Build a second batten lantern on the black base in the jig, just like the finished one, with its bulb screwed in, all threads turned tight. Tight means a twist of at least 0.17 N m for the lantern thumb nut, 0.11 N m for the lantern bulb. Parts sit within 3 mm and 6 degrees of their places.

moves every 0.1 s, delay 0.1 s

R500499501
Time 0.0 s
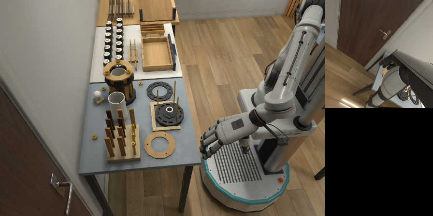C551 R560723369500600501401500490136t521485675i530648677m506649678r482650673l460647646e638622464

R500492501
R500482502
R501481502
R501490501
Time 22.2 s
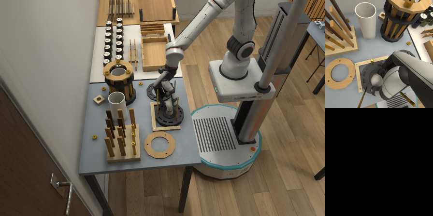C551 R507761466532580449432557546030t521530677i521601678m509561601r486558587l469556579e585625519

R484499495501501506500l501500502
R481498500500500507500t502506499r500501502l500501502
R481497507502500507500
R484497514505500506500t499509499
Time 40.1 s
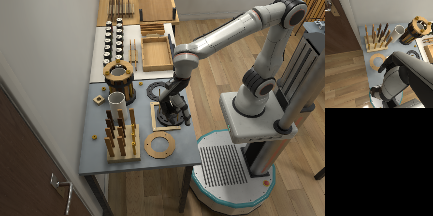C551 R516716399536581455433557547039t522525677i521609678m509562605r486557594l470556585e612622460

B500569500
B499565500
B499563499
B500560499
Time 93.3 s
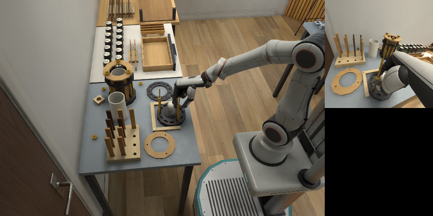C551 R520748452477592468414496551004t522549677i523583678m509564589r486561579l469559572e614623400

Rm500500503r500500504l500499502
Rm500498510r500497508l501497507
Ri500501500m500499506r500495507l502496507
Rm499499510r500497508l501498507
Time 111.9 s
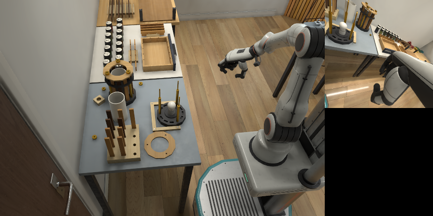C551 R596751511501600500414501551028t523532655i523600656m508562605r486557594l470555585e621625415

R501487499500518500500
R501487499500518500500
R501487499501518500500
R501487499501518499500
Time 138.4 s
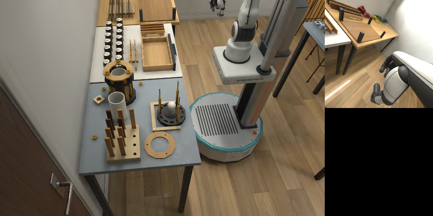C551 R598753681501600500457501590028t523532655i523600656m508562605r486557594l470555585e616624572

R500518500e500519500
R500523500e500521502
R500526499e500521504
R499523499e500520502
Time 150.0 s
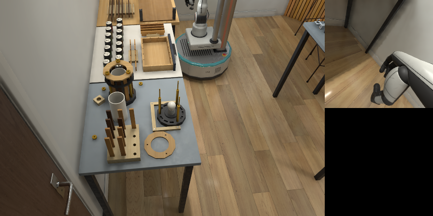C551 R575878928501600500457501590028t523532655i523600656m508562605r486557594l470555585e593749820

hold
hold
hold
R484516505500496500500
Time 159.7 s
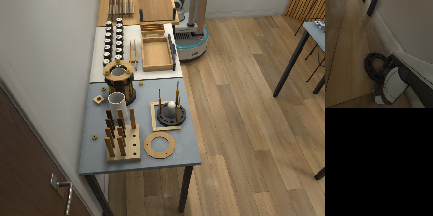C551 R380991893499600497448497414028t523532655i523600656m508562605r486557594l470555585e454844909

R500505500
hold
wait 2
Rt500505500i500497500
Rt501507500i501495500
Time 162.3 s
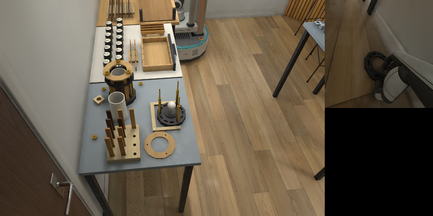C551 R380992893498600498448497415013t525542654i526590656m509562593r486558583l470558575e454846909

R501492500
R499489500m500502498r500502498l500501499
R499488500
R500488499
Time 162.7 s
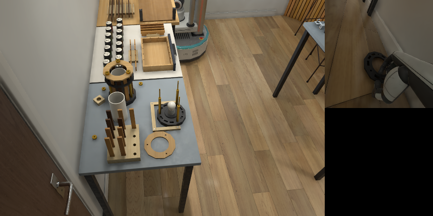C551 R380989893498600498448497415013t524542655i526590657m509564589r486559580l469559573e454843909

R500486499
R500485500
R500488500
R500491500
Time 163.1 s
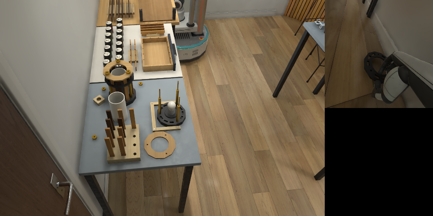C551 R380984893498600498448497415014t524542655i526590657m509564589r486560580l469559572e454838909

R500495500
hold
hold
hold
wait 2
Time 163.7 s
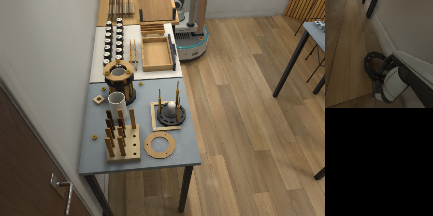C551 R380983893499600498448497415014t524542655i526590657m509564589r486560580l469559572e454836909

hold
R500499499
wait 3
B499502500
B495507500
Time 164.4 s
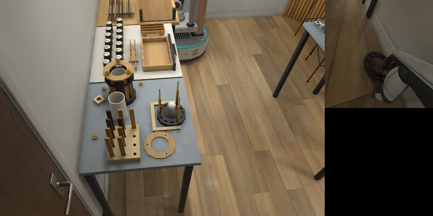C551 R380983893499600498448497415014t524542655i526590657m509564589r486560580l469559572e454836908

B490515500
B484523501
B479531501
Rt504522490r499501499 B474537501
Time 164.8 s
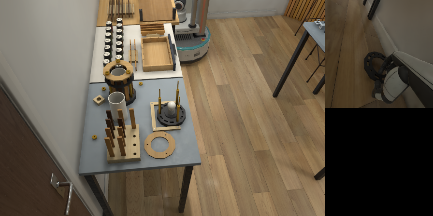C551 R386983886499600498448497414014t524542655i526590657m509564589r486560580l469559572e459836903

B470543501
B466547501
B463552501
B462554502
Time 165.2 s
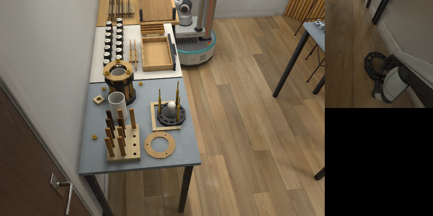C551 R402983868499600498448497414014t525542655i526590657m509564589r485561579l469559572e473836886

B461555502
B460557501
B461555501
B462554502
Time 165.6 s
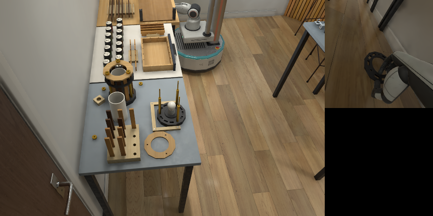C551 R422983845499600498449497414014t525542655i526590657m509564589r485561579l469559572e493836864

B464551502
B467547501
R500499500499500500500 B470542501
B474537501
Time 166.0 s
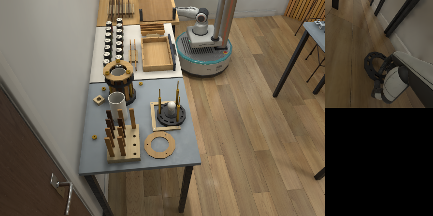C551 R439983825499600498449498414014t525542655i526590657m509564589r485561579l469559572e511836843

B480530501
B485522500
B490514500
hold
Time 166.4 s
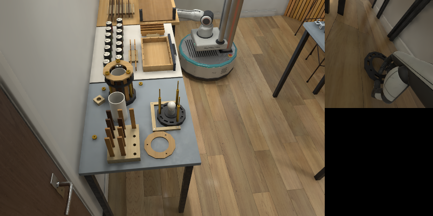C551 R449983814499600498449497414014t525542655i526590657m509564589r485561579l469559572e522836831

hold
hold
hold
R502498507500502500500
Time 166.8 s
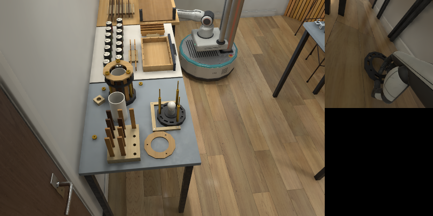C551 R450983813499600497449497414014t525542655i526590657m509564589r485561579l469559572e523836830

R505498515500504500500
R508497523499506500500
R510497530499508500500
R513497539500510500500
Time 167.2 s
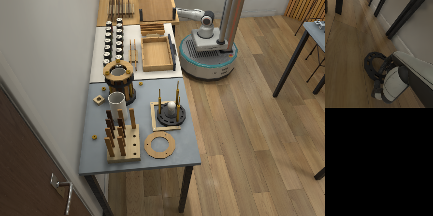C551 R452982820499600497443497418014t525542655i526590657m509564589r485561579l469559572e524835833

R515497544500511500500
R516496547500512500500
R517497547501512500500
R517496548501513500500
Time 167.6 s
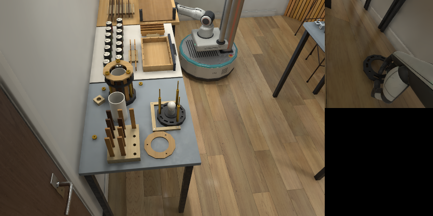C551 R458981839498600497430497429013t527542655i526590657m509564589r485561579l469559572e528831844

R516496548500513500500
R516497547500512500500
R518497548501512500500
R518496546501512500500
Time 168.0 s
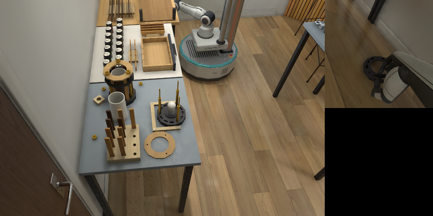C551 R465980861497600497418496443013t527542655i526590657m509564589r485561579l469559572e535828855

R519495546501513500500
R521496545500513499500
R523497544500512499500
R525497543501512500500
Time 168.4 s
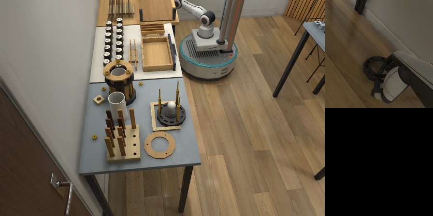C551 R474979881498600498408497460013t527543655i526590657m509564589r485561579l469559572e542826864

R527496542501512500500
R528496542501512500500
R529497541501512500500
R531497538501512500500
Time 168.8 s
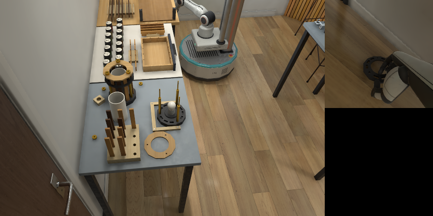C551 R485978899497600499403497478013t527543655i526590657m509564589r485561579l469559572e550825873

R534497537501512500500
R535497536500512500500
R537498534500512499500
R538498533501511499500
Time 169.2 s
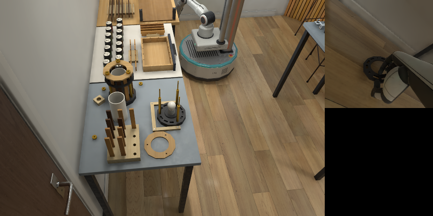C551 R499978916497600499400497496013t527543655i526590657m509564589r485561579l469559572e560823880

R539498532501511499500t501521490i503478488
R539497530500511500500
R540497529501511500500
R542498528501511500500
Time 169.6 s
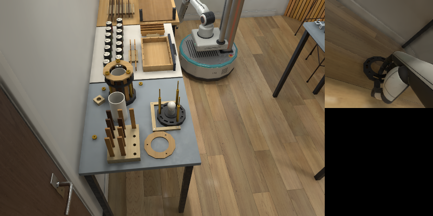C551 R516977929497600499401497513013t527542655i526590657m509564589r485561579l469559572e571822886

R543498527500510499500
R542498526500510499500
R541498526501510500500
R542499526501510500500
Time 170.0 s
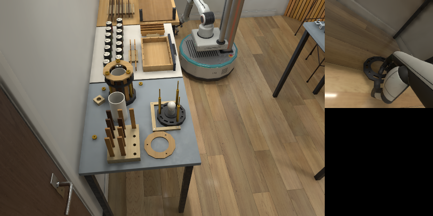C551 R535977942497600500404497529013t527543655i526590657m509564589r485561579l469559572e582821891

R543499527500511499500
R542498526500511499500
R542498526501510499500
R537498523501509499500
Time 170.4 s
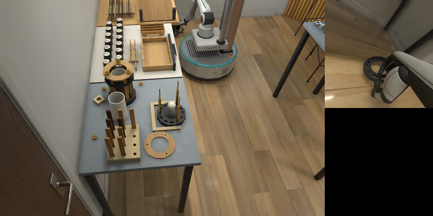C551 R553977953497600500410497544013t527543655i526590657m509564589r485561579l469559572e593822894

R529498519501507500500
R522498514501505500500
R516499510500504499500t500521490i503478487
R508499505
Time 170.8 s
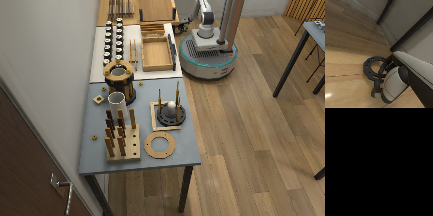C551 R565976961497600501415497553013t527542655i526590657m509564589r485561579l469559572e601823895

hold
R500499500501500500500
hold
hold
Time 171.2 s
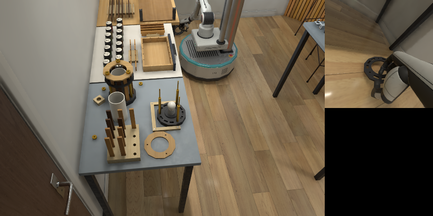C551 R566976962498600501416498553013t526542655i524590657m509564589r485561579l469559572e602824895

R500504500
R500508500501500500500
R500511500
R500509501
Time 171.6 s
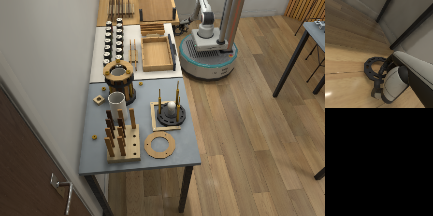C551 R566979962498600501416498553013t526542655i524590657m509564589r485561579l469559572e602825895

R500510499
R500510500
R500509501
R500509500t499521490
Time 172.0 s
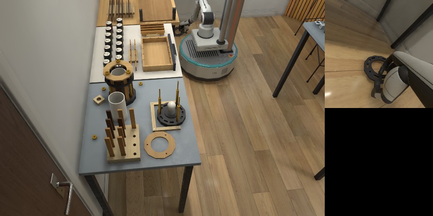C551 R566984962498600501415498553013t526542655i524590657m509564589r485561579l469559572e602830896

R500508500
R500507500
R500506500
R500505500
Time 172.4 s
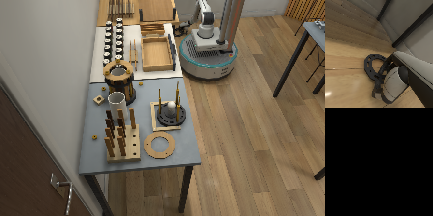C551 R566988962498600501416497553013t525542655i524590657m509564589r485561579l469559572e602834896

R500504500
R500504500t500516493i503483491
Rt500506498i501494498
Rt500499500i500501500
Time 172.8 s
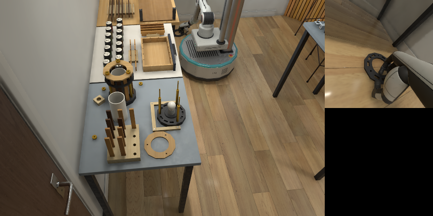C551 R566990962498600501416497553014t525542655i525590657m509564589r485561579l469559572e602836896

Ri500502500
Rt500498500
Rt500495500i499505500m500499503r500499502l500499502
Rt499491500i499509500m500498509r500498506l501497504
